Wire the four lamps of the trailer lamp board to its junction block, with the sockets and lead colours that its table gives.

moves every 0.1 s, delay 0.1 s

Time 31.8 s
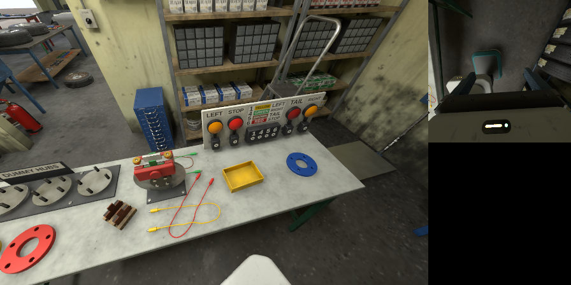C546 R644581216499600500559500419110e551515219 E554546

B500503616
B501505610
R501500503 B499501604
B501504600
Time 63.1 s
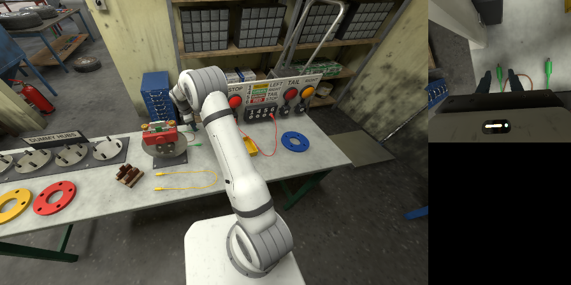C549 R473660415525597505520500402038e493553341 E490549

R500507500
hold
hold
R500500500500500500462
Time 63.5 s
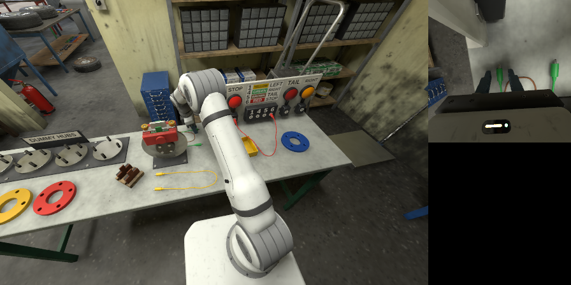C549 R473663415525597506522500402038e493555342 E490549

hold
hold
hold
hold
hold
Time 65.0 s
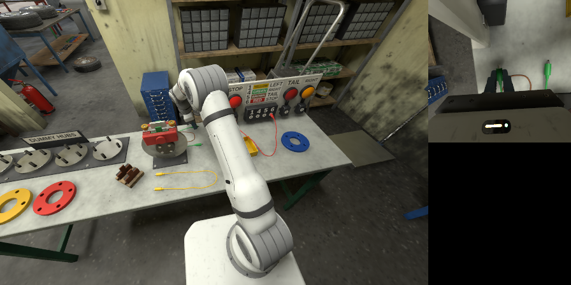C549 R473656415525597507525501403013e494550339 E490549

R521467478498482506500
R528473469495479509500
R534479463493478511500
R539482462492478511500
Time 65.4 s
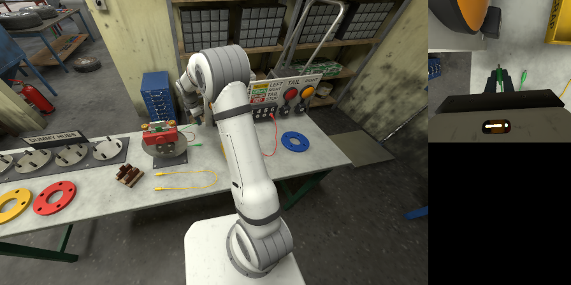C549 R481642406514599508549501413013e505535327 E490549

R543486467491477510500
R547489474490477509500
R552492485490478507500
R557493494492477505500
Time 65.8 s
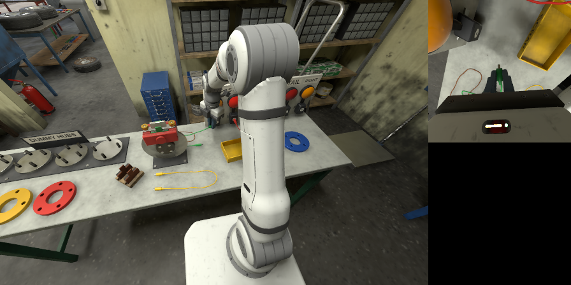C549 R499635392497600498575501434013e519526316 E490549

R560496501496477502500
R561498504499477500500
R561501507503477498500
R561505511507478497500
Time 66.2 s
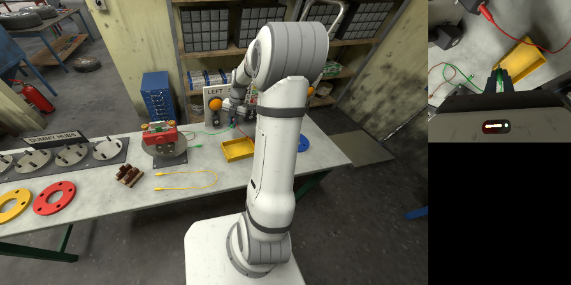C549 R525633391494599489593502462013e529526317 E490549

R560509514511478497500
R559511517513478497500
R555513519514478498500
R549515521515480499500
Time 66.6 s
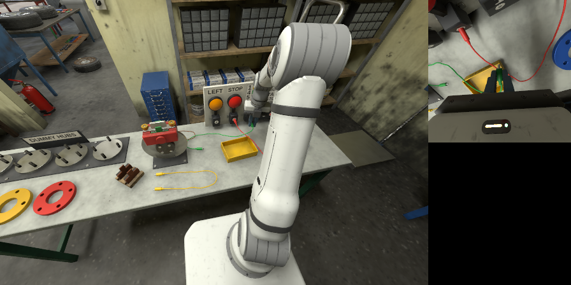C549 R550636396498600501600502494013e538526318 E490549

R538518525514484500500
R525520528513489500500
R510521531509494500500
R500519531506497500500
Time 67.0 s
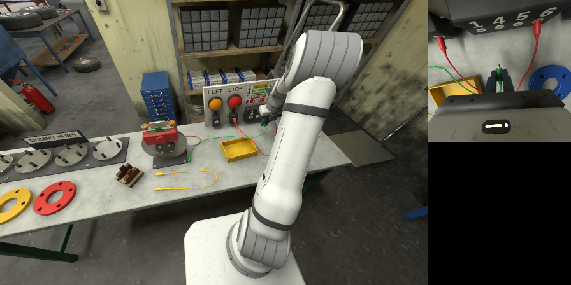C549 R567644406495598520598501519013e546530323 E490549

R496514528
R495509522
R496504515
R498501509
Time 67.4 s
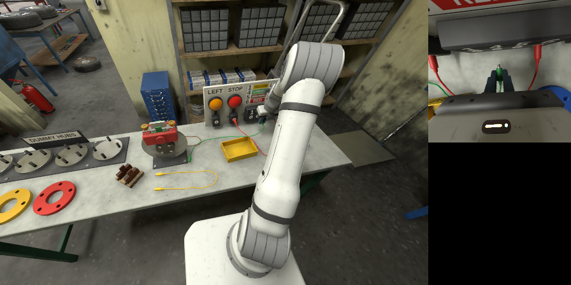C549 R566650417495597525598500521013e548537331 E490549

R499499503501500501500
R500499501
hold
R500500500
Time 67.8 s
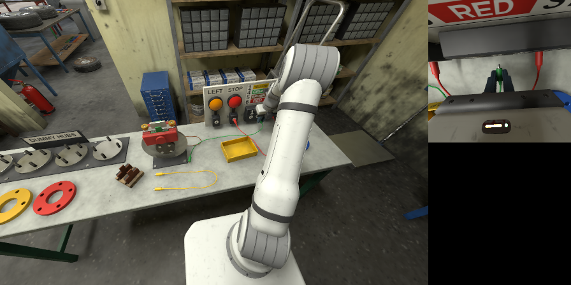C549 R566651420494596526598500521013e548538333 E490549

hold
R500499501
R500499504
R499499506
R498499508
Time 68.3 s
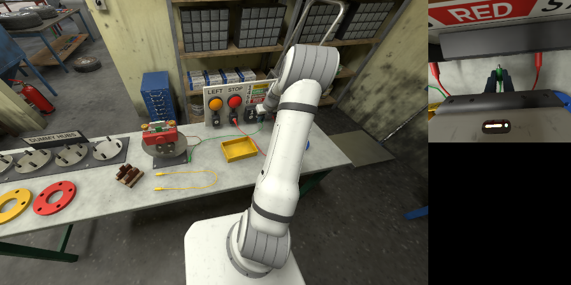C549 R566651420494596526598501521013e548538333 E490549

R498499508
R498499508
R498499508
R498500508
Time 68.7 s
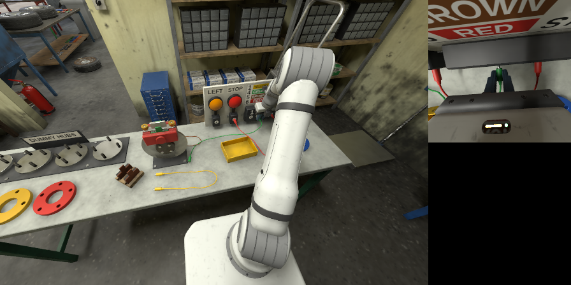C549 R565650424494596526598500521013e548540335 E490549

R498500509
R498499510
R498500510
R498500508
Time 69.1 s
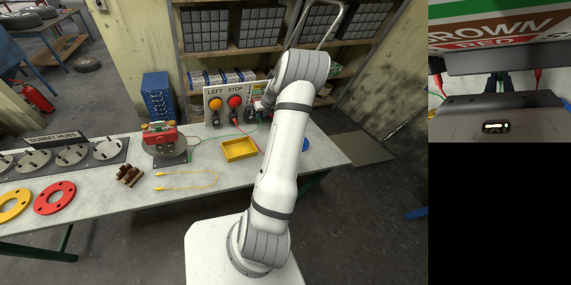C549 R565650427494597525598501521013e547542337 E490549

hold
hold
R499500506
R499500504
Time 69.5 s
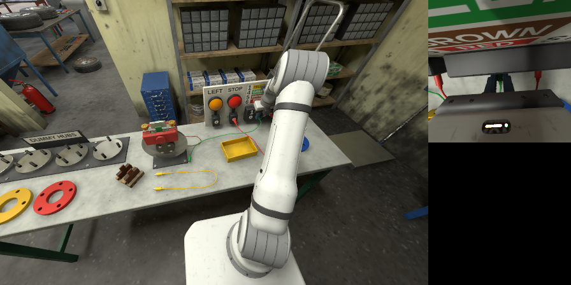C549 R565650427494597524598501521013e547542338 E490549

R500500502
R500500500
R500500499
hold
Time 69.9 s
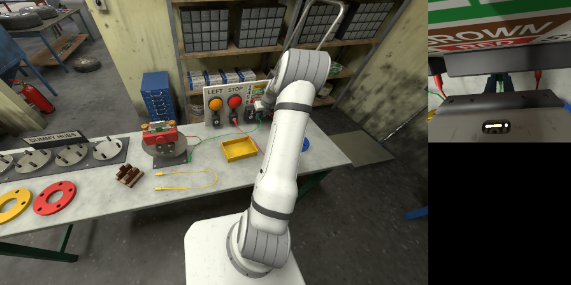C549 R565650427494596526598501521013e548541337 E490549

hold
R500500499500500500514
hold
hold
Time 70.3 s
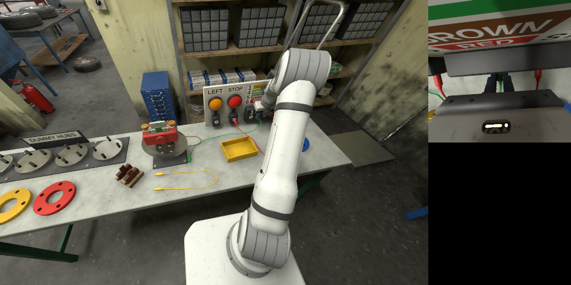C549 R565650426494596526598500521014e548541336 E490549

hold
hold
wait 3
R501496498
R501492495
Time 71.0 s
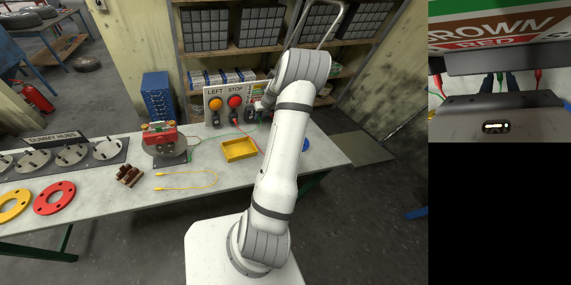C549 R565650426494596526598500521027e548541336 E490549

R500487489500499500500
R498484484500496500500
R494484478500491500500
R489487472500486500500
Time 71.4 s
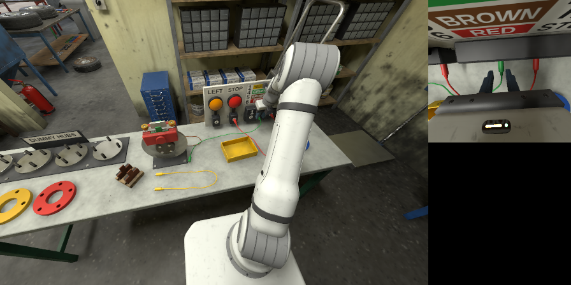C549 R564645421493596526597500525027e547537332 E490549

R482493467500481500500
R477498464500476500500
R474501463500474500500
R473502464500473501497
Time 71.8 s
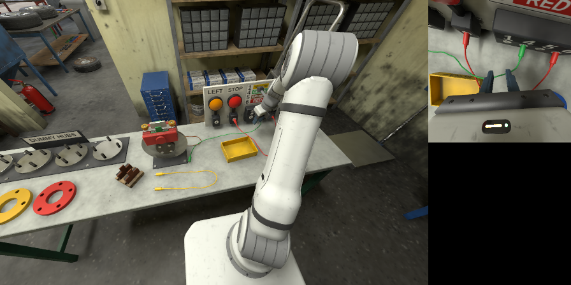C549 R556642407485596523584500554027e544530322 E490549

R470502466500473501500
R467502470500473501500
R463503474500473501500
R461503478500473501500
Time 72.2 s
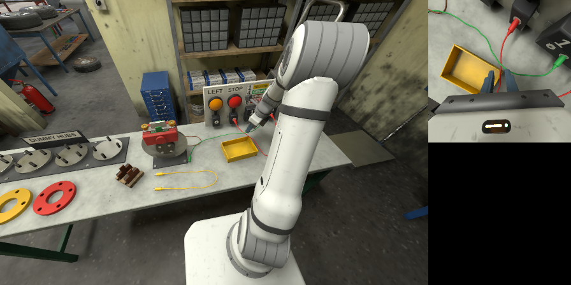C549 R542643393476596516557501582024e541525315 E490549

R460502480500473501500
R459502480500473501500
R458503480500473501500
R459503480500473501497
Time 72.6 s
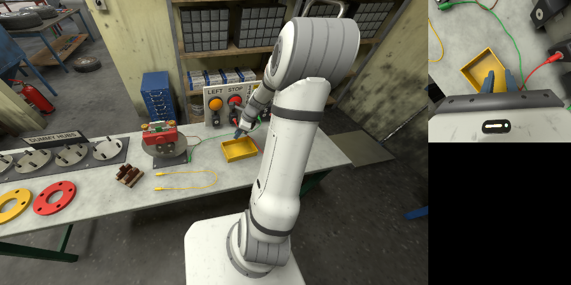C549 R525644384471595505519501598024e535524313 E490549

R459503480500473501500
R460502480500474502500
R459502481500474502500
R460502483500473501500
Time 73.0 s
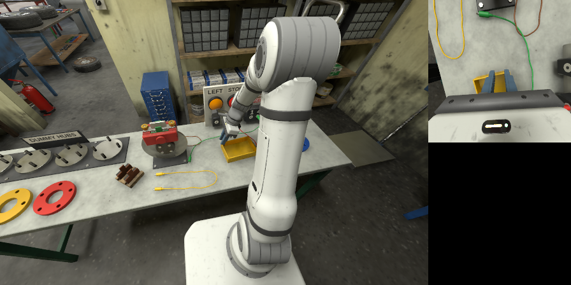C549 R507645375470595493479501598021e528523313 E490549

R460503488499473501500
R459503495499474501500
R459503502499474501500
R460502507499474501497
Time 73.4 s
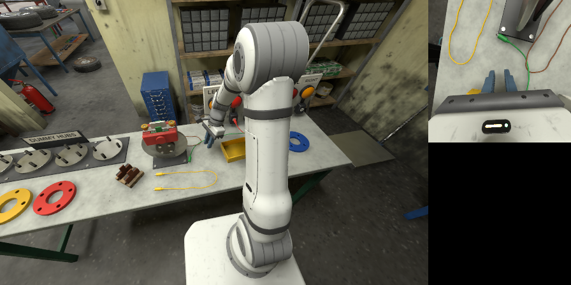C549 R489647371474595481442501582021e520525316 E490549

R463504509499475501500
R467507509500478502500
R474510508500483501500
R483511506500489501500
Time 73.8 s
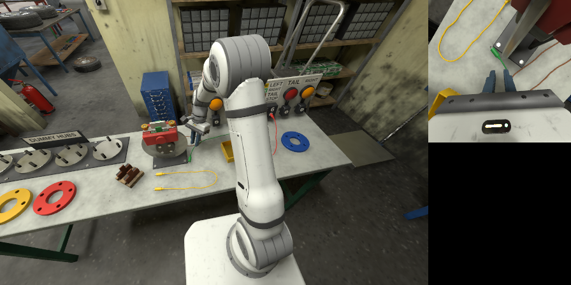C549 R475648375481594472419501559018e510532324 E490549

R491510503500494501500
R497507501
R500504500500500500500
hold
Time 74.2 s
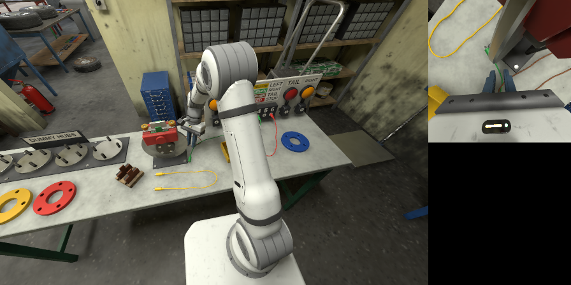C549 R470653376483594470413500550018e506536328 E490549

hold
hold
R500504500
R501509500
R501514499501500500500
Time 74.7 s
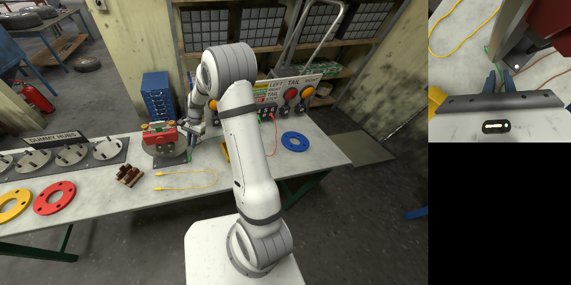C549 R470654376483594470413501550018e506536329 E490549

R501517500
R501517500
R501514501
R500509500
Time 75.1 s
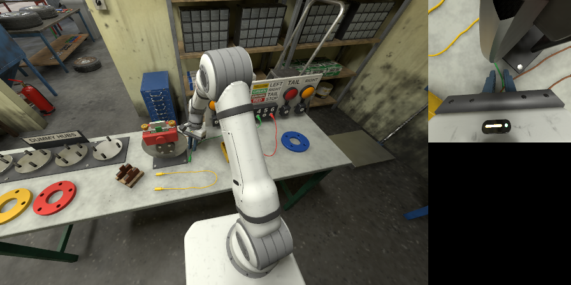C549 R471661376483594470413500550018e505539332 E490549

R500505499
R500502500
R500501500500500500482
hold
hold
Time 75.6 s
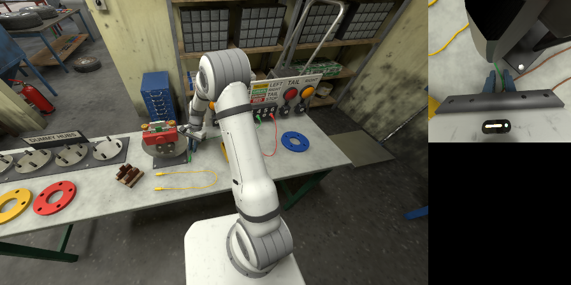C549 R471663376483594471413500550018e504540333 E490549

hold
hold
hold
hold
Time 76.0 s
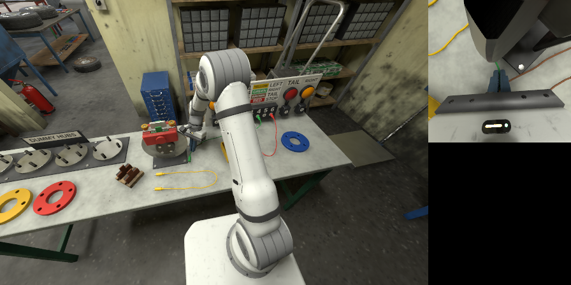C549 R471663376483594470413500550003e504540333 E490549

hold
R502500500
R506499500
R514497501
R521497502
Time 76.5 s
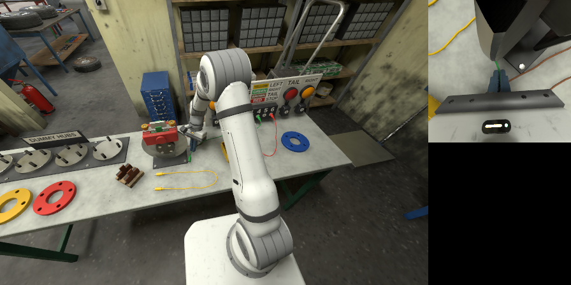C549 R472663376483594470413500550003e505540333 E490549

R527498502
R530499503
R528500503
R523501502
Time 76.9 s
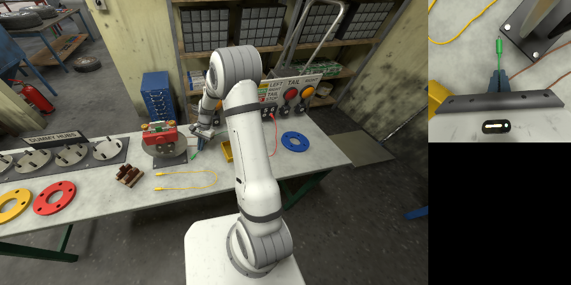C549 R483662377483594471413500550003e511538333 E490549

R514502501
R508501501501500500515
R503501500
R501500500500500500500
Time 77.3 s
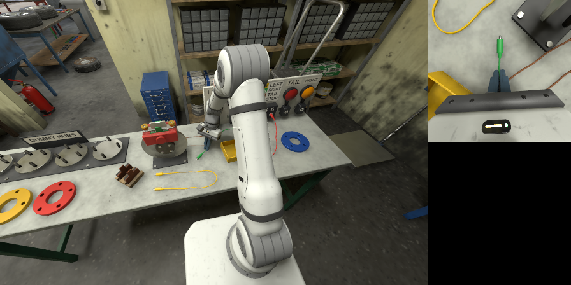C549 R490663378483594471413500550003e514538334 E490549

hold
hold
hold
hold
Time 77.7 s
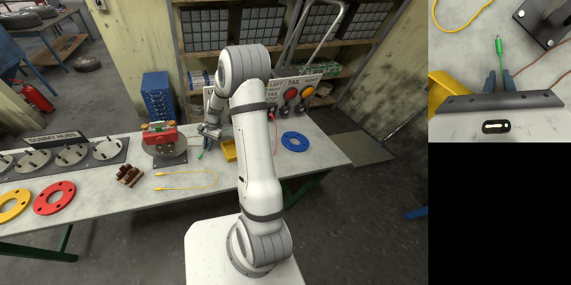C549 R490663378483594471413500550018e514538334 E490549

hold
R500497500
R500492499
R499486498
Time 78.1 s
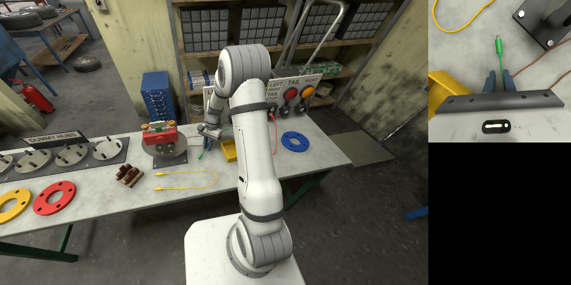C549 R490663378483594471413500550018e514538333 E490549

R497481495499500500508
R493476489497499502500
R488475482495498503516
R485479477494498503500
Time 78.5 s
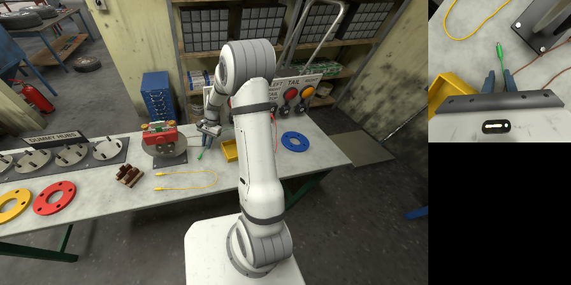C549 R489655376482593469413500549026e515534329 E490549

R485487476493498503504
R488495481494499503500
R491500487496499502500
R495504493
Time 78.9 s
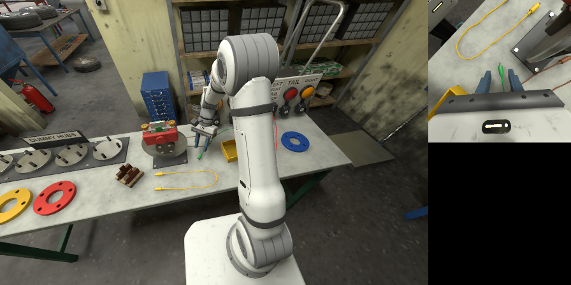C549 R483649366479589461412500547038e514531324 E490549

R498505497
R500504499
hold
hold
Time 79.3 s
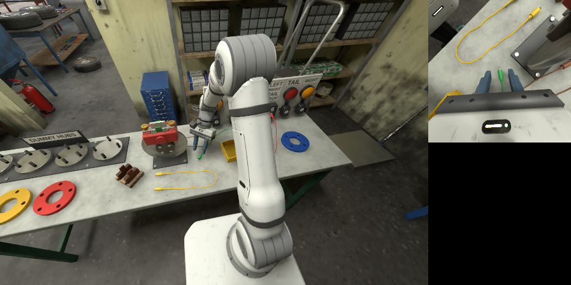C549 R481650364479589459411500547038e513532325 E490549

hold
R500504501499499500500
R500510502499498500500
R500517502500496500500
